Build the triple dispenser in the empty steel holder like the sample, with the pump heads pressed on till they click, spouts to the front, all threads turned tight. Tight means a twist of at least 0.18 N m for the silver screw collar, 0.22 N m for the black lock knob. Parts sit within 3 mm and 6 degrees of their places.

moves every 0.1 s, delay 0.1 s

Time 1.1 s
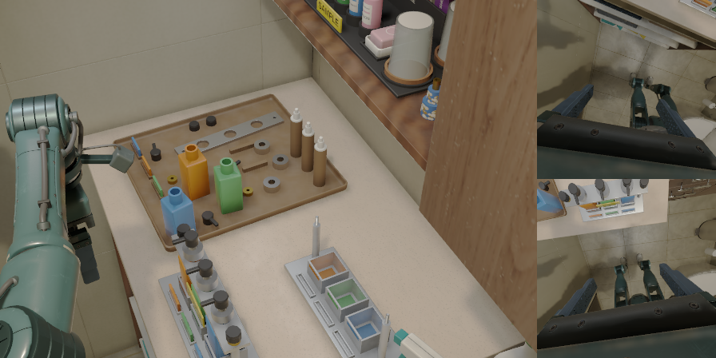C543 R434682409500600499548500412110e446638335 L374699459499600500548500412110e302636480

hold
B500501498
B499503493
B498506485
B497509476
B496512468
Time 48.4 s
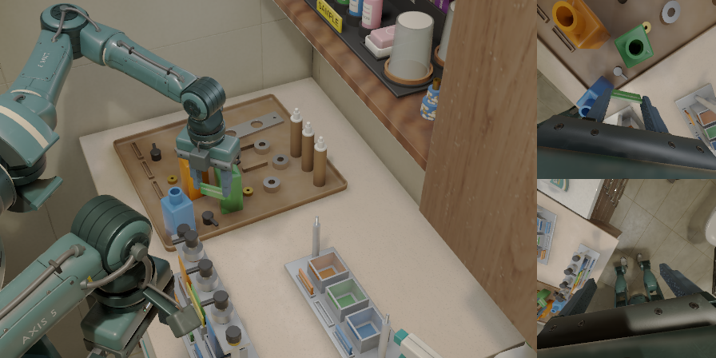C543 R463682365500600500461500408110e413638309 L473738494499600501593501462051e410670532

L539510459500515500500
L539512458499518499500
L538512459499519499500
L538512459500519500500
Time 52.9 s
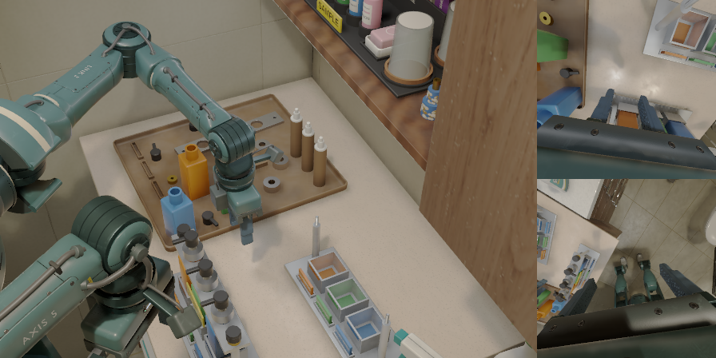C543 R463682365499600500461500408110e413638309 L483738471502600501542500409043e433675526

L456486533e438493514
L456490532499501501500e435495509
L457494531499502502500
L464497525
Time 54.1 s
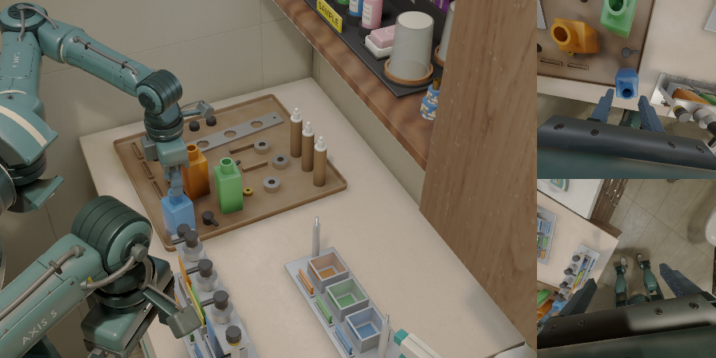C543 R463682365499600500461500408110e413638309 L453732493499600500539500408043e389668531

L501519500
L501517500e506504500
L500512500e503503500
L500506500
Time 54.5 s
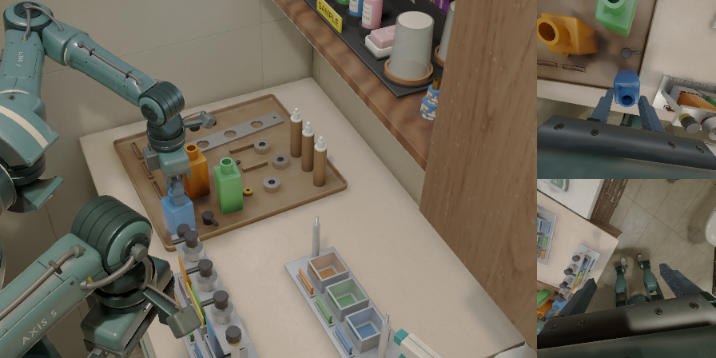C543 R463682364499600500461500408110e413638309 L453739493499600500539500408043e391668531

hold
L500501500
hold
L500500500500500501479
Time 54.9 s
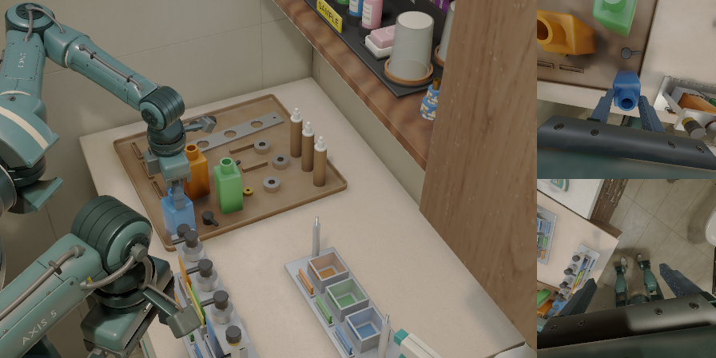C543 R463682364499600500461500408110e413638309 L453740493499600500539500408043e391669531

hold
hold
hold
hold
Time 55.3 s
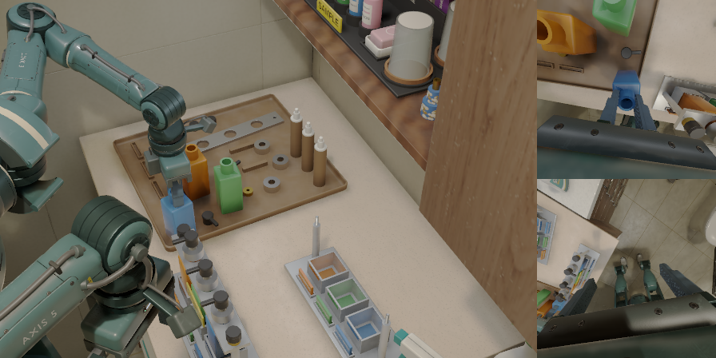C543 R463682365499600500461500408110e413638309 L453740493498600500539500408026e391669531

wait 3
L503489498
L508478494500501500500
L522475485500504500500
L535480476500507500500
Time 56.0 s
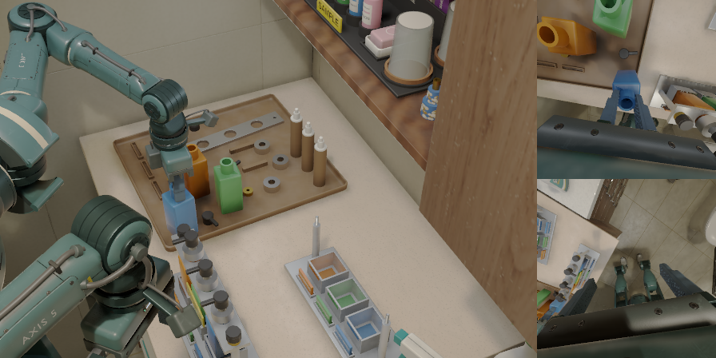C543 R463682365499600500461500408110e413638309 L455735492498600500538501407026e392669531

L543485471500508500500
L544488469500507499500
L544490469500505499500
L544491469500503500500
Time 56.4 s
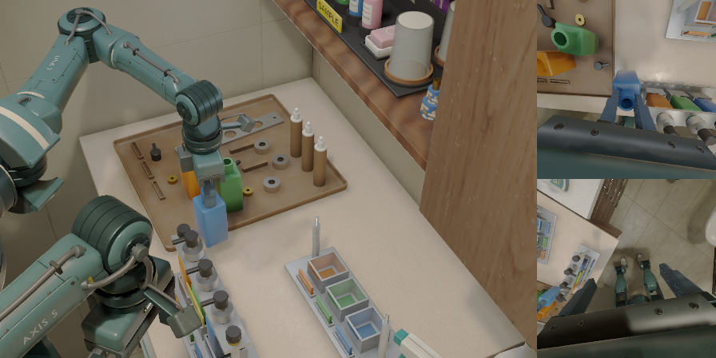C543 R463682365499600500461500408110e413638309 L473729480499600500528501404026e415671531

L544493468
L544495468
L544496469500499499500e549506473
L545497468500498499500e546504471
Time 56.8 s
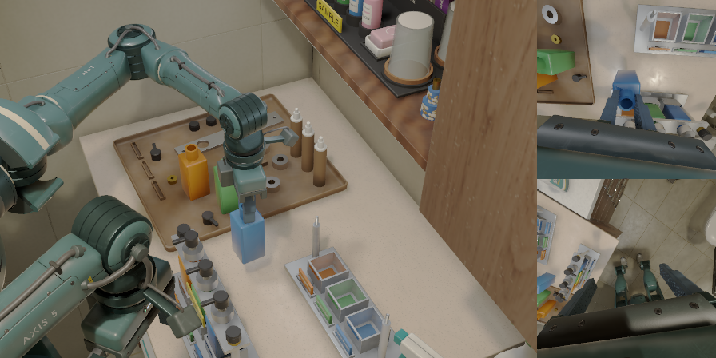C543 R463682365499600500461500408110e413638309 L491726467498600500526501403026e439675523

L544498468500498499500e543503467
L544498468e539501466
L544498468e536502462
L544499468500501499500e534500460
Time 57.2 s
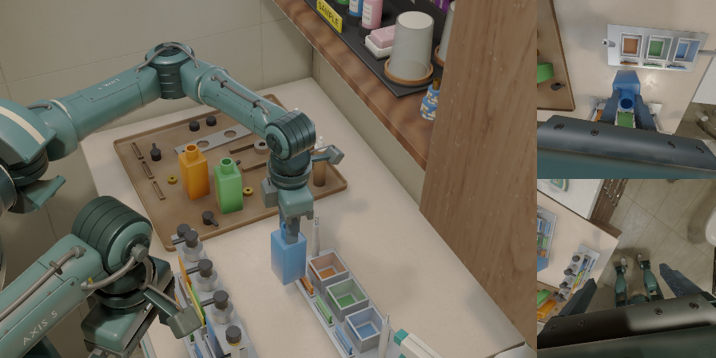C543 R463682365499600500461500408110e413638309 L510725453498600500528501404026e457677509

L543501469500503499500e531501457
L544501468500504499500e528500454
L544502468500505499500
L541503471500505499500
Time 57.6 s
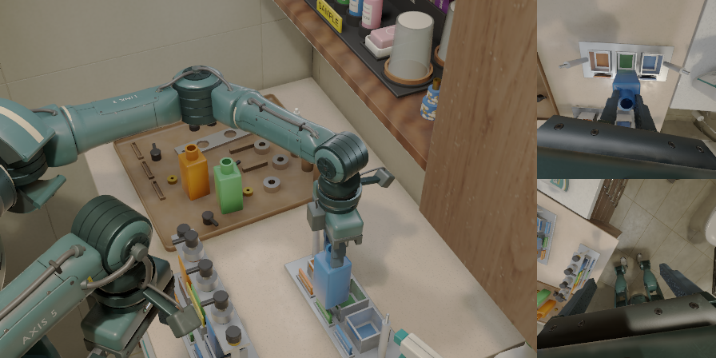C543 R463682365499600500461500408110e413638309 L528725440498600500524501403026e471677491

L534502476500504499500
L526501482500503499500
L514502491
L506503497
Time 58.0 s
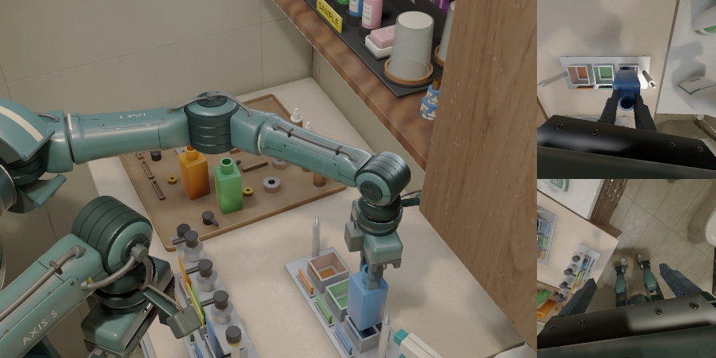C543 R463682364499600500461500408110e413638309 L540726430498600500519501402026e478677472

L501504501
L500504501
L500503501
hold
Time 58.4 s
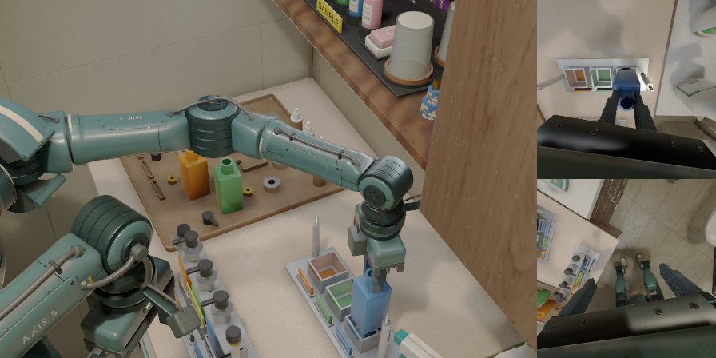C543 R463682365499600500461500408110e413638309 L541728430499600500519500402026e478677470

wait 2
L499501499
L499503499
L500504499
L500505500
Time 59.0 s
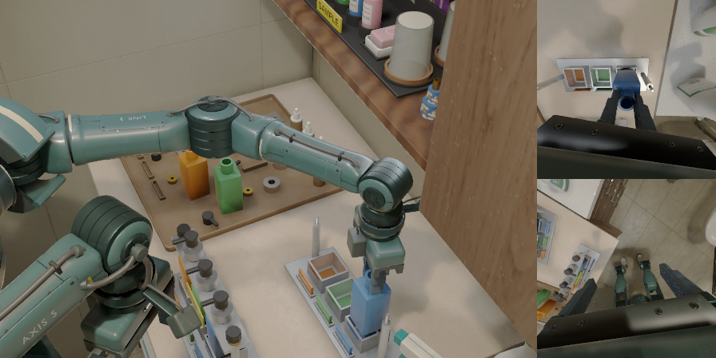C543 R463682365499600500461500408110e413638309 L541729430499600500519500402026e478678470

L500510500
L500516500
L500519500
L500519500
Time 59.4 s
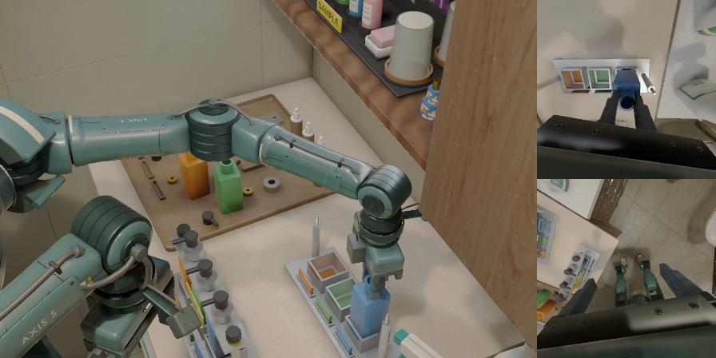C543 R463682365499600500461500408110e413638309 L541733430499600500519500402026e478680470

L500514500
L500508500
hold
hold
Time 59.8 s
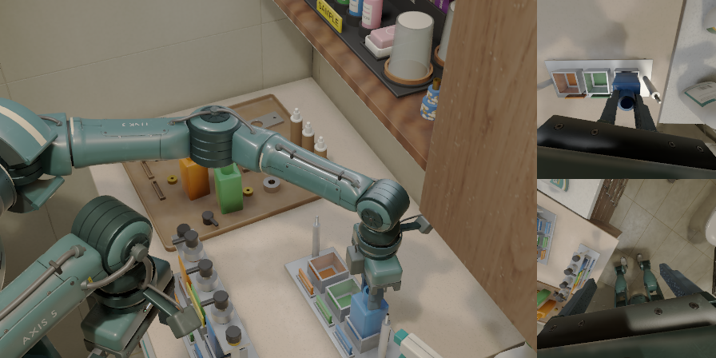C543 R463682365499600500461500408110e413638309 L541739430499600500519500402026e478682470

L500501500500500500510
hold
hold
hold
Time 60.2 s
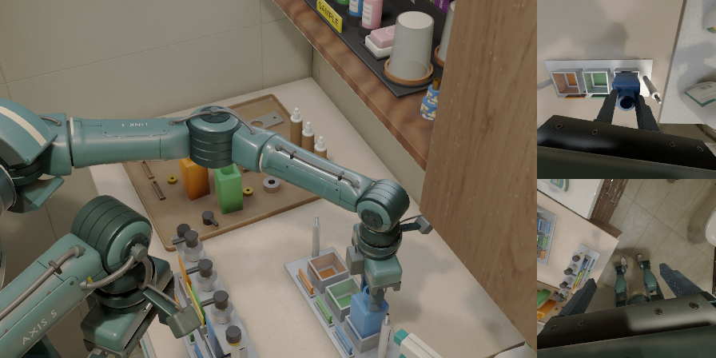C543 R463682365499600500461500408110e413638309 L541739430499600500519500402036e478683470

L500493500
L500481500
L494474507500500501500
L483476521499499503500e495487528
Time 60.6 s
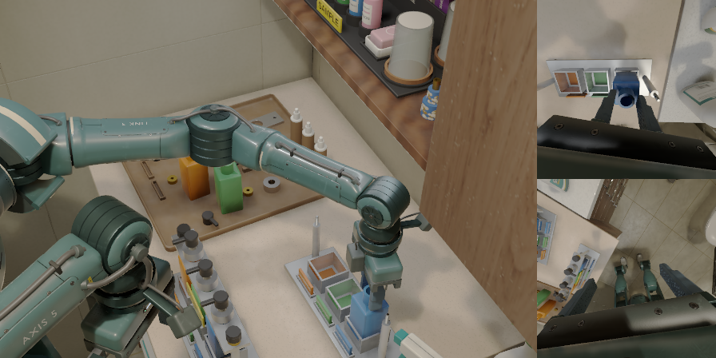C543 R463682365499600500461500408110e413638309 L541736430499600500519500402036e478681470

L474484534499497504507
L469493542
L467500544500497501500
L467503544500497500500
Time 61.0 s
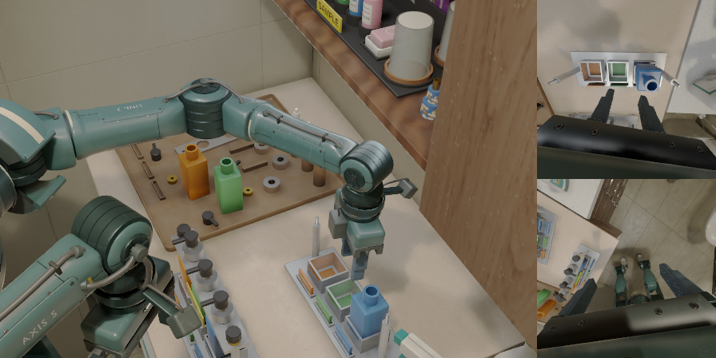C543 R463682365499600500461500408110e413638309 L532729442495600499522500402043e473678486

L467503544500496500500
L467503545500497500500
L467502544500497500500
L467502544501497500500
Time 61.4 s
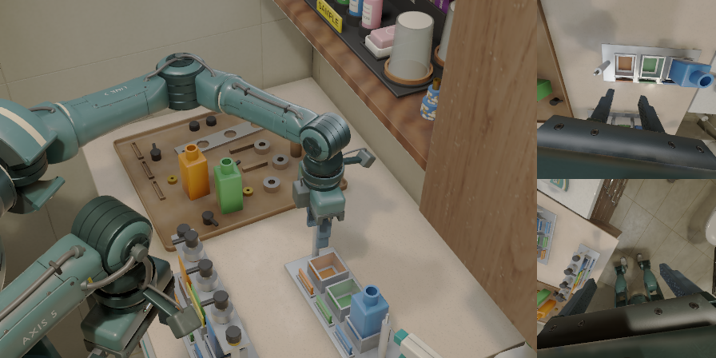C543 R463682365499600500461500408110e413638309 L518729460496600499526500403043e460679506

L467502544501497500500
L467503543500497500500
L467502543500497500500
L467502544500497500500
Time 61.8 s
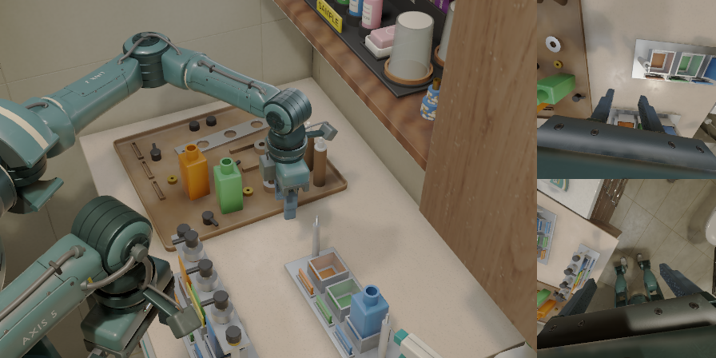C543 R463682365499600500461500408110e413638309 L504730478497600500530501405043e444677520

L468502544500497499500
L468502544500497499500
L468502542501497500500e455493513
L468502541501497500500e457495509
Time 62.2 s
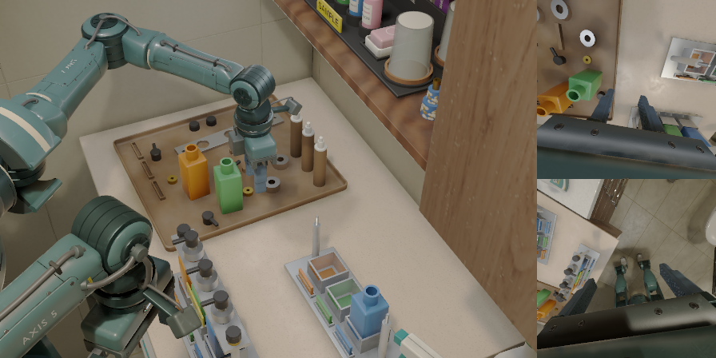C543 R463682365499600500461500408110e413638309 L491731496499600499535500406043e424672529

L472502537500497500500
L478502530500498500500
L486501520
L493501511
